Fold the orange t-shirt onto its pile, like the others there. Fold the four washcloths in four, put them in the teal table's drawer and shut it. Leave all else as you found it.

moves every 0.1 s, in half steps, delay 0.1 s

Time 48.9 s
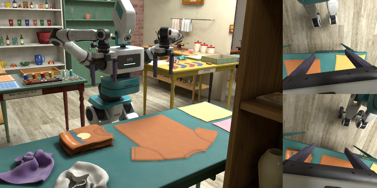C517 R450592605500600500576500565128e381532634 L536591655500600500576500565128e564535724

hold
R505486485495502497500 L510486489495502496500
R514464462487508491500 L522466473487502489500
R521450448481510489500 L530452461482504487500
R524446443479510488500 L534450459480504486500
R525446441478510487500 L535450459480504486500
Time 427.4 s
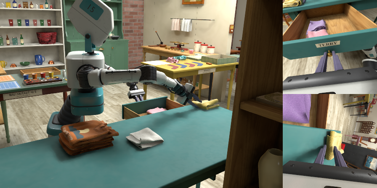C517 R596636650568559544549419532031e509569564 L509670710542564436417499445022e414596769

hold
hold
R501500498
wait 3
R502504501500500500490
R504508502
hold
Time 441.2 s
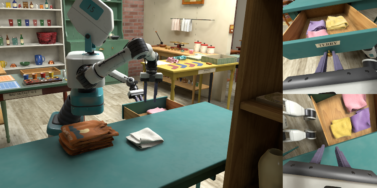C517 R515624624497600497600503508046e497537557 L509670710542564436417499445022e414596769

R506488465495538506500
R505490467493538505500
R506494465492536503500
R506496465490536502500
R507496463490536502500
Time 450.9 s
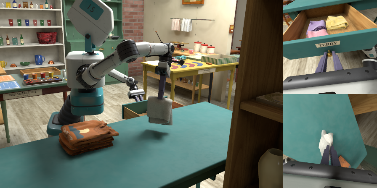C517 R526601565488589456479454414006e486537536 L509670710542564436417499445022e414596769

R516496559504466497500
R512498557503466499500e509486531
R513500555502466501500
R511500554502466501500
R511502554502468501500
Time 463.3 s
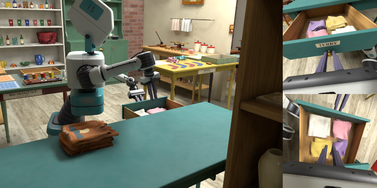C517 R526635666521597514580475554020e507556582 L509670710542564436417499445022e414596769

R571554528506500492500
R570558525505500494500
R568562524503500495500
R564564524503500495500
R552570521
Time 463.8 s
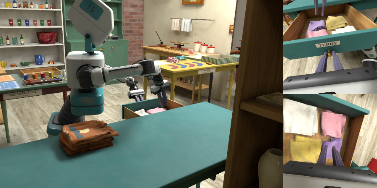C517 R544651673526595517579469553020e508568591 L509670710542564436417499445022e414595769

R537572516504500495500
R519548511
R506518505
hold
hold
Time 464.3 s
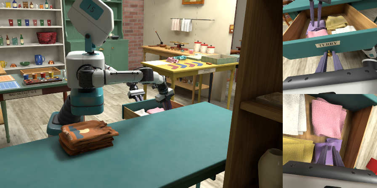C517 R552664677528594519578466552020e507578597 L509670710542564436417499445022e414595769

R504502502
R508506506
R512508508
R515508510
R515508510
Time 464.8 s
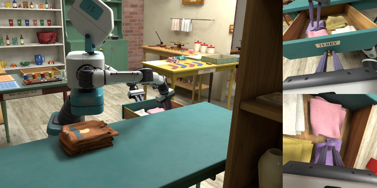C517 R554665678528594519578466552020e507580599 L509670710542564436417499445022e414595769

R515508510
R513506509
R510506507
R507504504
hold
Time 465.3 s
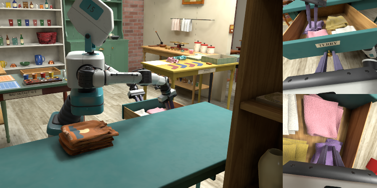C517 R557666680528594519578466552020e505582603 L509670710542564436417499445022e414595769

hold
hold
R502494501
R502482501
R500468500
R495454497
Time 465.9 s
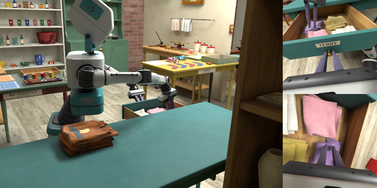C517 R558664681528594519578466552020e505582603 L509670710542564436417499445022e414595769

R485434490
R473420482
R465414476
R460414474
R460424472
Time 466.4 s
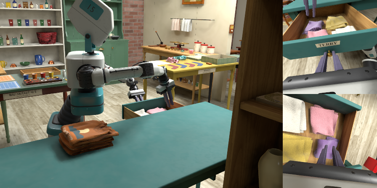C517 R553646677529594520578465552020e507569595 L509670710542564436417499445022e414596769

R464438473
R479464483
hold
hold
R499502502
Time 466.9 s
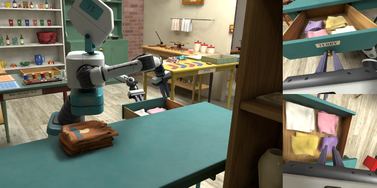C517 R546633672529594520578465552020e507559587 L509670710542564436417499445022e414596769

hold
hold
R490478471499502502540
R481454439496506503500e493460445
R479446425498508504500e490456433 L504500500
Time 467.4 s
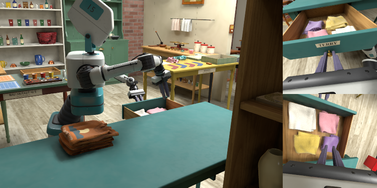C517 R544630668528594519579466551020e507558585 L509670710542564436417499445022e414595769

R478452427498508504500 L505500498
R479454425498506504500 L508500493
R480458423498506504500 L510500489
R481464420496508505500 L514500485
R482468418496510505500 L517500479
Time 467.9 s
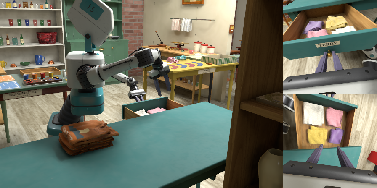C517 R539617647527595516583468546060e504549565 L510670709542564436417499445022e415596769

R482472418497510505500 L519500474
R484474414497508505500 L524500469
R485476412496508507500e468490433 L527500464
R485478412496508507500 L528500460
R485478412497508505500 L530500457
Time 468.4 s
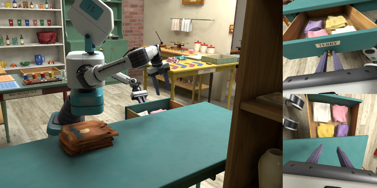C517 R535610624524596512588473540060e498546546 L516670701542565436417499445022e421599767

R487478413497510505500 L534500454
R487480413497510505500 L535500451
R485482412497508505500 L536500449
R483482412496510507500 L536500449
R483482412496512507500e457508452 L535500451
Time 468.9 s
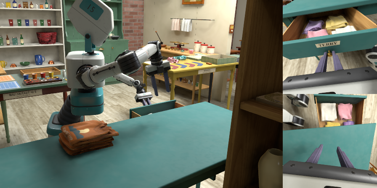C517 R531604600521597509592478533060e488549528 L524670688542565436417499445022e431604764

R482484413496514507500 L535500451
R483486421497514505500 L535500451
R491492451496510503500 L536500449
R497498483 L536500449
L535500451
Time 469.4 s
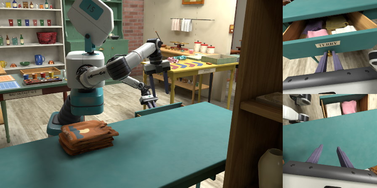C517 R528600582518598505596482523060e478552517 L533670674542565436417499445022e443608758

R500502500499500502500 L535500451
L533500451
L532500453
R502500501 L531500455
L530500457
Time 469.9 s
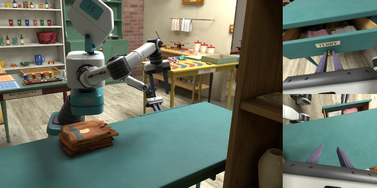C517 R527601582517599504596483523060e478552517 L542670661542565436417499444022e454610749

L528500460
L525500463
L523500467
L522500469
L520500472501500498500
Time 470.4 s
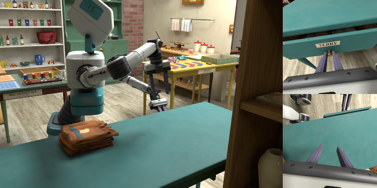C517 R528601582517599504596483523060e478552517 L549670651542564436417499444022e462612741

L518500477
L513500482
L512500486
L511500487
L510500489
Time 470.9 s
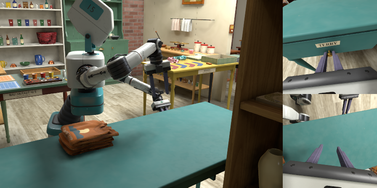C517 R528601582517598504596483523060e478552517 L553670646542565436417499444022e466613735

L508500493
L505500494
L504500495
L504500495
hold
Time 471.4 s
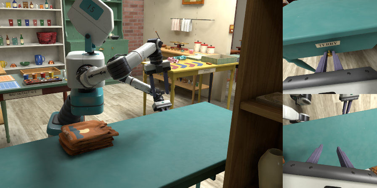C517 R528601582517598504596483523060e478552517 L554670644542565436417499444022e468613733

hold
L503500499501500498539
L502500501
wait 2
L496498503
L491492509
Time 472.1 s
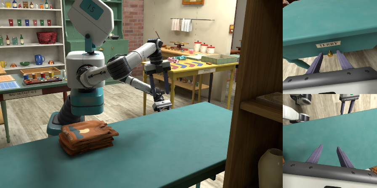C517 R528601582517599504596483523060e478552517 L554670644543564436417500444061e468613733

L487484518
L483474525
L477462538
L470452548e471468555
L464446556
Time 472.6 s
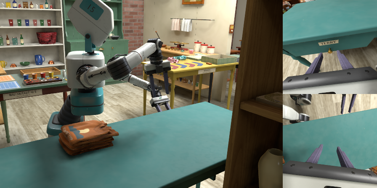C517 R528601582517599504596483523060e478552517 L550663651543564437417501444061e464610740

L460442558
L459438560
L459440560
L464444556
L468450551
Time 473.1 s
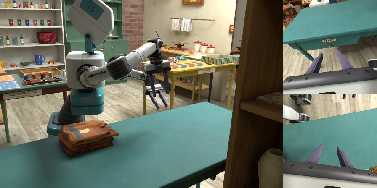C517 R528601582517599504596483523060e478552517 L539647667543564437417501444061e452600755

L473456542
L477466533
L489482519
hold
hold
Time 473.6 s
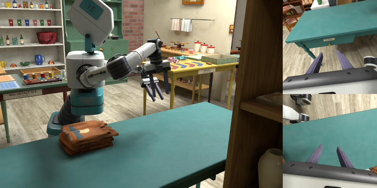C517 R528601582517599504596483523060e478552517 L533638676543564437417500444061e443595762

hold
hold
hold
hold
hold
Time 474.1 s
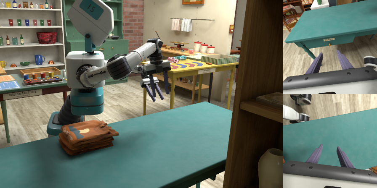C517 R528601582517599504596483523060e478552517 L533638676543564437417500445061e443595762

hold
hold
hold
hold
hold
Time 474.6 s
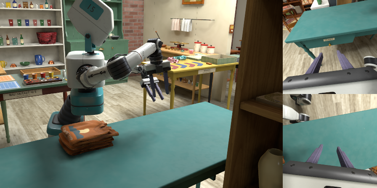C517 R528601582517599504596483523060e478552517 L533638676543564437417500445061e443595762

done
